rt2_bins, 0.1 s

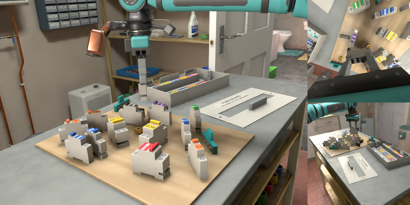R 799 287 164, 0 0 -100, -70 72 0, 42. Base. Camera 236 829 377, 65 -67 -35, -73 -68 -6

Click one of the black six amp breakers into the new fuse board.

0 138 112 129 127 130 140 180 128 128 128
